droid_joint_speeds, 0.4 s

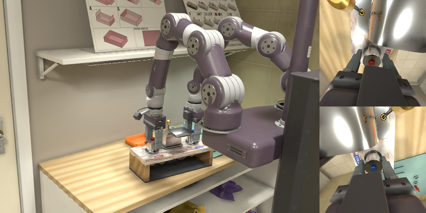R joints -27 42 19 99 -1 20 -59, 408 -13 133, 0 0 -100, 100 -6 0, 50. L joints -1 36 26 102 -1 17 -92, 421 185 133, -1 0 -100, -100 7 1, 63. Torso joints 859. Base. Camera -652 937 686, 78 -56 -29, -58 -82 4

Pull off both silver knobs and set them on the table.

[0.00, 0.00, 0.01, 0.01, 0.00, -0.02, 0.01, 0.61, 0.00, -0.01, 0.00, 0.01, 0.00, -0.01, -0.01, 0.61, 0.000, 0.000, 0.000, 0.000]
